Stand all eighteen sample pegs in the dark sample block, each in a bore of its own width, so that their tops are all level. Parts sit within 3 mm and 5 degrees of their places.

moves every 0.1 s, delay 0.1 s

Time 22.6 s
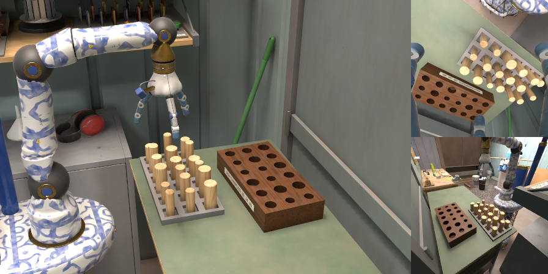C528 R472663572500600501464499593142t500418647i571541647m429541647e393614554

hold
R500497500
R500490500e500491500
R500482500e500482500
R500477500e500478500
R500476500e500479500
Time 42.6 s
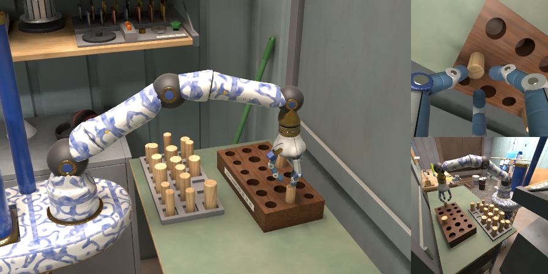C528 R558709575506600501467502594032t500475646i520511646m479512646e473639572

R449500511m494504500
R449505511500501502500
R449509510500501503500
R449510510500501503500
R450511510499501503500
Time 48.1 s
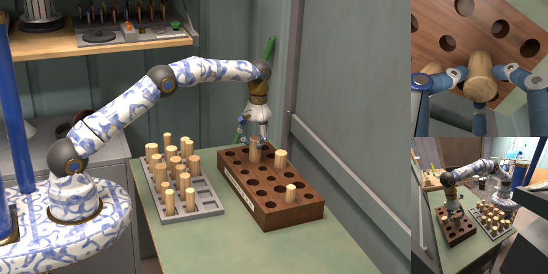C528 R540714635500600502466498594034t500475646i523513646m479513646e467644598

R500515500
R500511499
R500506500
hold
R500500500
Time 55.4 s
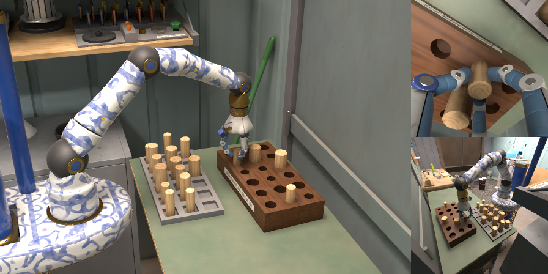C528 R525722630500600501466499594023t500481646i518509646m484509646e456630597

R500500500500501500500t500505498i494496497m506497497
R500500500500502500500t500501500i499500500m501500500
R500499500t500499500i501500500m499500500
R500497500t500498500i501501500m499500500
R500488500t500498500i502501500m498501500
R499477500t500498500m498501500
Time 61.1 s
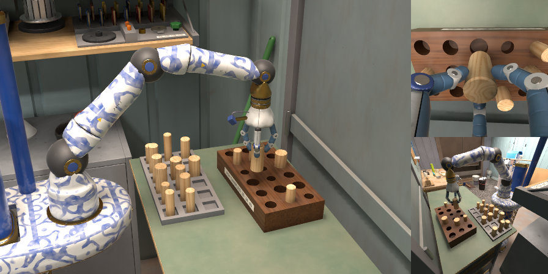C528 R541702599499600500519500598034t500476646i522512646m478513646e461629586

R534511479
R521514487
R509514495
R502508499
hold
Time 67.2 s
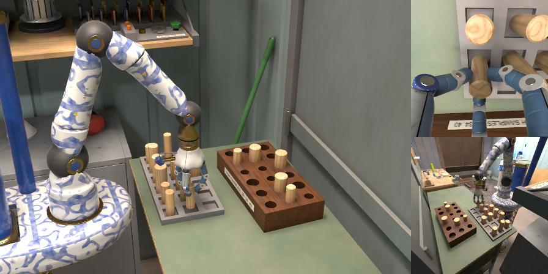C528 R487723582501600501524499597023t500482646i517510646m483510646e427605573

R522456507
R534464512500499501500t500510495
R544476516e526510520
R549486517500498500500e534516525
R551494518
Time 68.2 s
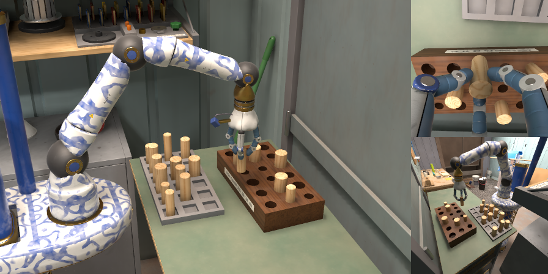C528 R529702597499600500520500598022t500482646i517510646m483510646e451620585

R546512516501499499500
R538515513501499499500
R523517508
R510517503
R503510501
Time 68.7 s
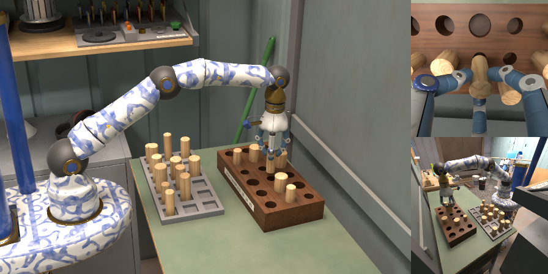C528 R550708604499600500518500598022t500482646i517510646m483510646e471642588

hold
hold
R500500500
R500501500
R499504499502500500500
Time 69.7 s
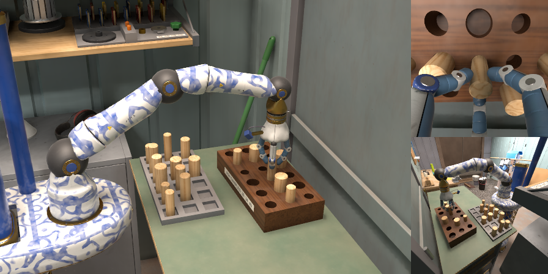C528 R551716604499600503518497598022t500482646i517510646m483510646e472643587

R500516500
R500512500
R500506500t500510496i486493493
hold
hold
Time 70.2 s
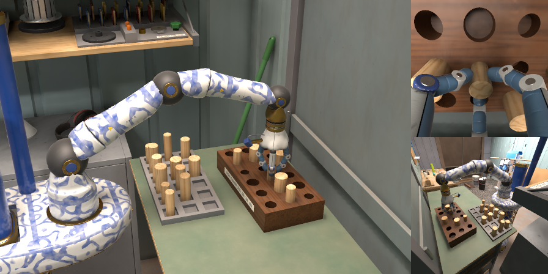C528 R551722604499600503518497598022t500482646i517510646m483510646e472645588

R500501500500501500500t500505498i493497497m507496497
Rt500500499i500500501m501500500
R500501500500501500500t500499500i501500500m499500500
R500498500t500499500i501501500m499501500
R500487500t500498500i501501499m498501500
R500474499t500497500i502501500m498501500
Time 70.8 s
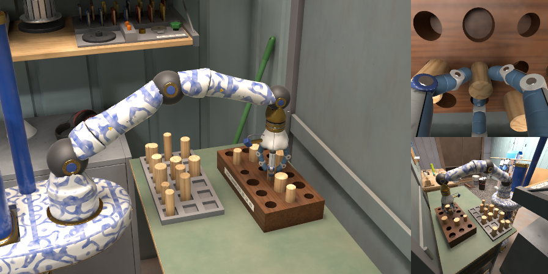C528 R551722605499600503519497598026t500480646i519511647m481511647e472645588

R496461499t500494500i504503500m496503500
R489455501t500497500i502501500m498501500
R472466504t500494500i504503500m495503500e473466506
R455483506499501500500
R446496507i503502500
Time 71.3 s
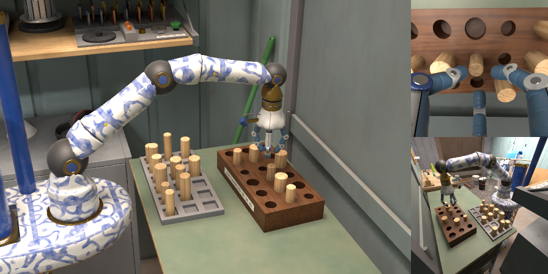C528 R545704605500600503519497598036t500474646i522513646m478513647e465634588

R444504506499501501500
R445509506
R445511507499501501500
R446512507
R446513507
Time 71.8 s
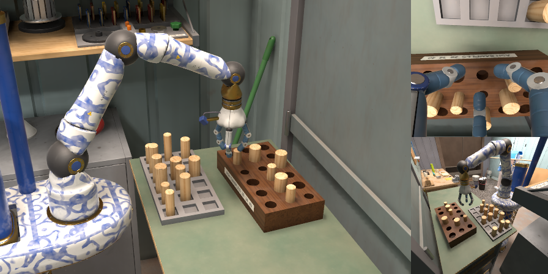C528 R518705608500600502521498598043t500471646i525515647m475515647e441614587

R446513507499501501500
R447513507
R452512506
R460511504499500501500
R472510503
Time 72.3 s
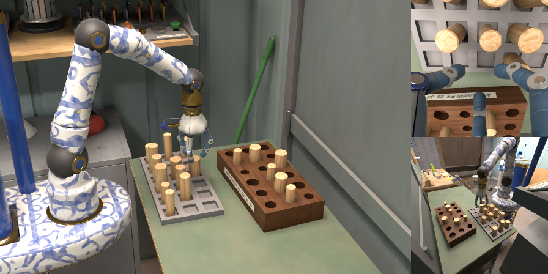C528 R489712612501600501523499597043t500471646i525515647m475515647e424606581

R483509503
R493505501
hold
R500500500500501500500
hold
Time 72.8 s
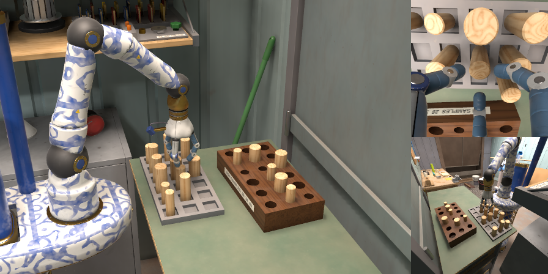C528 R478716613500600500523500597043t500471646i525515647m475515647e421604579

hold
R500506500
R500513500
R500518501
R500520500t500502500i498499500m503498499
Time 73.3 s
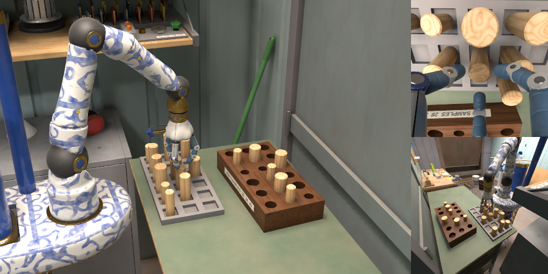C528 R478719613500600500524500597043t500471646i525515647m475515647e422605581

R500518500t500504500i496497500m505497499
R500513500m504497500
R500507500t500504500i496497500m504498500
Rt500504500i496498500m504498500
Rt500504500i496498500m504498500
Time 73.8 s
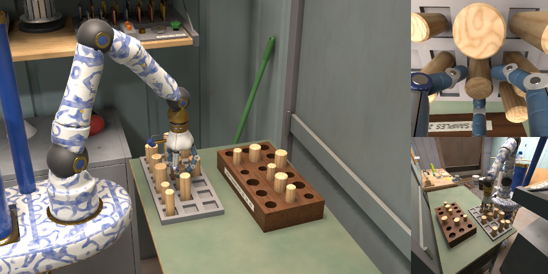C528 R478727613500600500524500597033t500475646i521512647m479512646e426607585

Rt500501500i499499500m501499500
R500498500t500504498i494496497m506496497
R500489500t500508496i488493494m511493494
R500477499t500511496i486492493m514492493
R501465499t500510496i487493494
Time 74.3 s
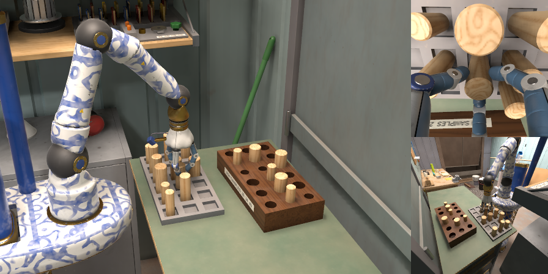C528 R478724613500600500524500597029t500477646i519511646m481511646e425607584

R504457498500499500500
R512455492499497501500
R522459486499496501500
R531469480500493500500
R537479476500491500500
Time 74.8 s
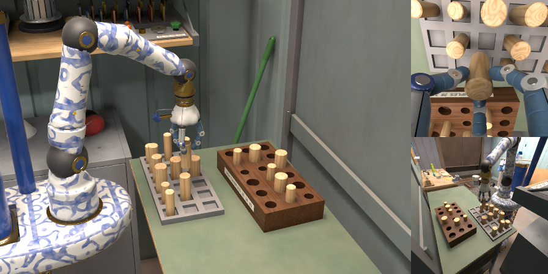C528 R485702609500600500519500598029t500477646i519511646m481511646e419603575

R541489474500490500500e519507510
R543496473500489500500
R543501473499489500500
R542504472499489499500
R542506472500489499500
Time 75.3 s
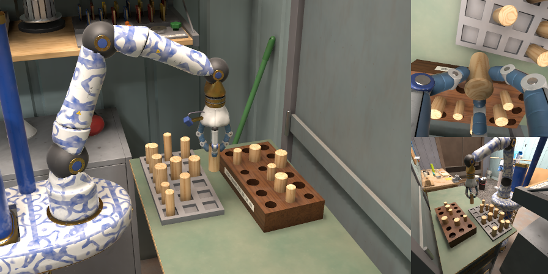C528 R507698594499600500498500600029t500477646i519511646m481511646e431607579

R542507473500489499500
R542507473500489499500
R542507473500490499500
R542508473500490499500
R541510474500490499500
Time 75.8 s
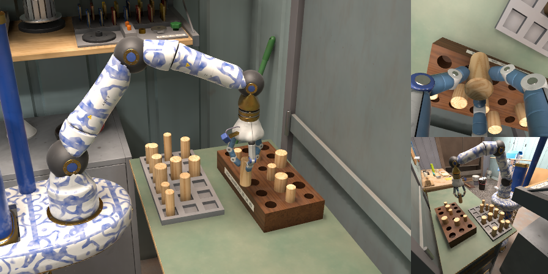C528 R531702579499600500478500597029t500477646i519511646m481511646e450617579

R536511476500491499500
R530511481500493499500
R519512489500496499500
R508512496
R502507499
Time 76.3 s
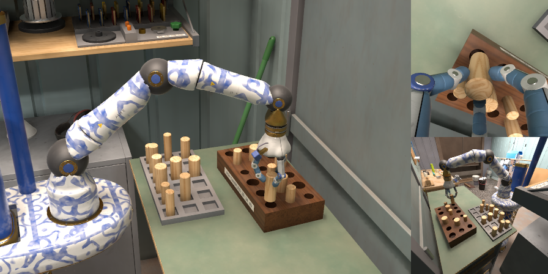C528 R546708569499600500465499594029t500477646i519511646m481511646e466630573

hold
hold
hold
R500502500500500499500
R500505500500500498500
R500508500
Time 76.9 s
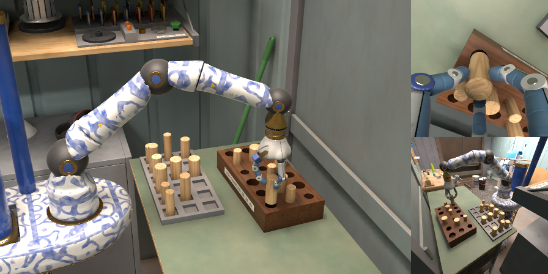C528 R546710569500600500465500594029t500477646i519511646m481511646e467631573

R500510500m512492494
R500511500
R500512500
R500514500
R500515500e503505505
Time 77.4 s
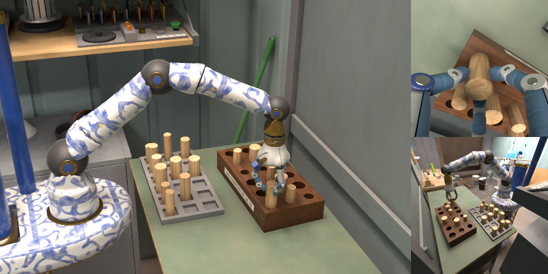C528 R547716569501600500465500594029t500477646i519511646m481511646e467631574

R500513500
R500510500
R500505500
hold
hold
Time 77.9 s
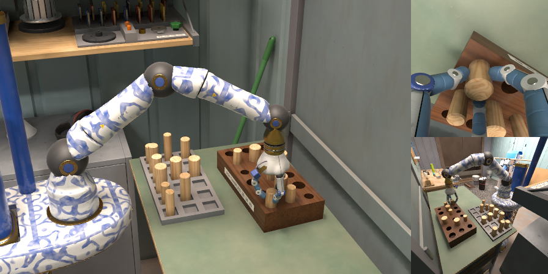C528 R547722569501600500465500594028t500477646i519511646m481511646e469633575

R500501500500501500500t500505498i494496497m506496497
R500501500500502500500t500501500i499500500m501500500
R500500500t500499500i501501500m499500500
R500497500t500498500i501501500m499501500
R500487500t500498500i502501500m498501500
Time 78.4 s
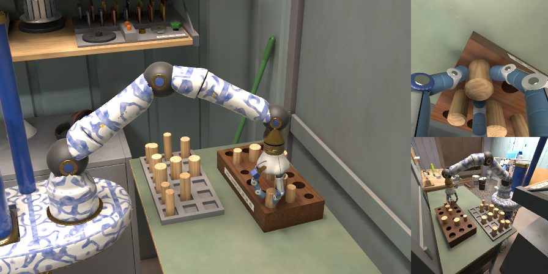C528 R547722569501600500467500594032t500476646i520512646m479512646e468633575

R498475500t500497500i502501500m498501500
R489465501t500497500i503502500m497501500
R479461503t500501500i501500500m499500500
R464471504500501501500t500501500
R452486505i499500500
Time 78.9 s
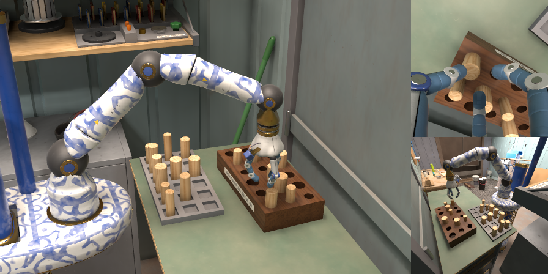C528 R540706570502600500467500594037t500473646i523513646m477513646e461626575

R447497506500501501500
R445504507i500501500
R446508507499501501500
R446511507
R446512507500501502500
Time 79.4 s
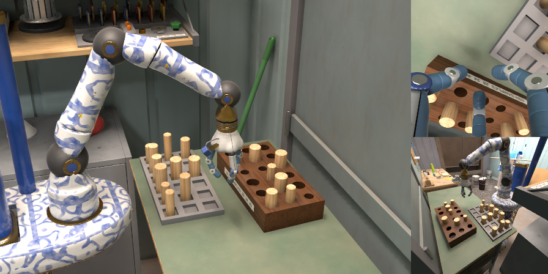C528 R511707573502600500469501595037t500474646i523513646m477513646e438609573

R447513506
R447513506500501502500
R448513507500502501500
R452513506
R459512504
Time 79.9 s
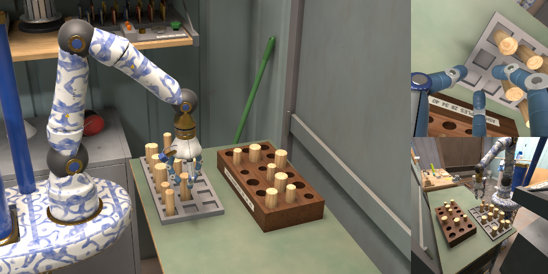C528 R482714577502600500472501596037t500474646i523514646m477513646e419602567

R472510503
R484508503
R493505501
hold
hold
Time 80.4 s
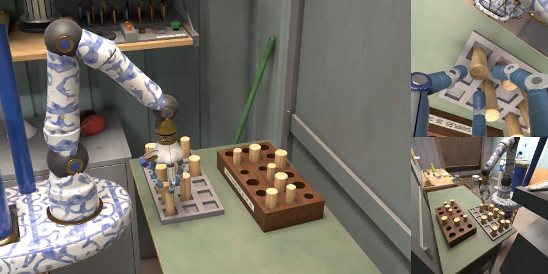C528 R471718578501600500472501596037t500474646i523514646m477513646e411601563

hold
R500510499500501501500
R500519499t500502500i498498500m502499500
R501521500t500504500i496497500m504498500
R500518500501500500500t500504500m504498500
R500511500t500504500i496498500m504498500
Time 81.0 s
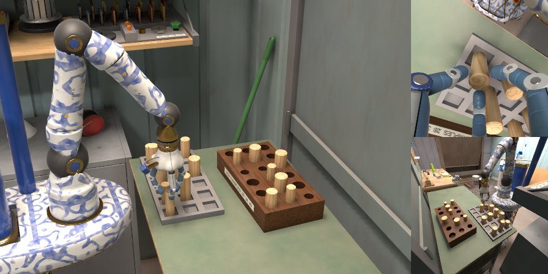C528 R471725578499600500473500596033t500476646i521512646m479512646e417602566

Rt500504500i496498500m504498500
Rt500504500i496498500m504498500
Rt500501500i499499500m501499500
R500498500t500504498i494496497m506496497
R500489499t500508496i489493494m511494494
